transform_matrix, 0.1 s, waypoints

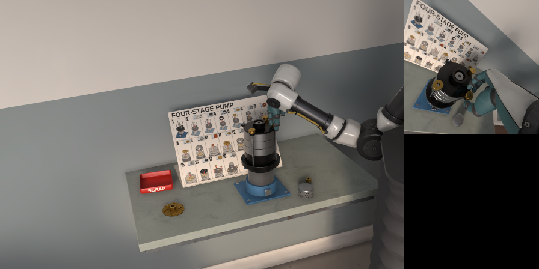R 457 -365 281, 1 0 -100, 32 -95 0, 27, tips 15 26 124, 24 68 125, 6 68 125, -10 40 66, -22 39 59. Base. Camera 259 943 880, 30 -85 -43, -95 -29 -9
matrix: 0.946 0.324 0.011 0.457 0.324 -0.946 0.002 -0.365 0.011 0.001 -1.000 0.281; gripper: 0.027; thumb: 0.015 0.026 0.124; index: 0.024 0.068 0.125; middle: 0.006 0.068 0.125; ring: -0.010 0.040 0.066; little: -0.022 0.039 0.059
base: 0.000 0.000 0.000

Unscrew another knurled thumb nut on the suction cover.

matrix: 0.997 0.077 0.002 0.457 0.077 -0.997 -0.003 -0.364 0.002 0.003 -1.000 0.280; gripper: 0.028; little: -0.021 0.039 0.059
base: 0.000 0.001 0.000
